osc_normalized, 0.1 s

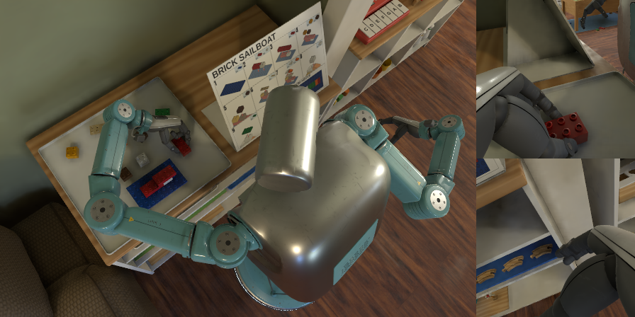R 78 -421 738, 26 79 -55, 76 -52 -40, 96, tips 15 -12 123, 21 106 124, 4 106 125. L 491 115 804, -58 3 -82, 4 100 1, 15, tips 15 -25 124, 15 -65 125, 7 -44 67. Base. Camera 99 328 1823, 22 -29 -93, -69 -72 6

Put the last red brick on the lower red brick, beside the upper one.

[0.000, 0.000, 0.000, 0.000, 0.000, 0.000, -1.00, 0.000, 0.000, 0.000, 0.000, 0.000, 0.000, 0.000, 0.000, 0.000, 0.001, 0.001, 0.005, 0.000, 0.000, 0.000, 0.99, 0.000, 0.000, 0.000, 0.000, 0.000, 0.000, 0.000, 0.000, -0.012, 0.000, 0.000, 0.000]
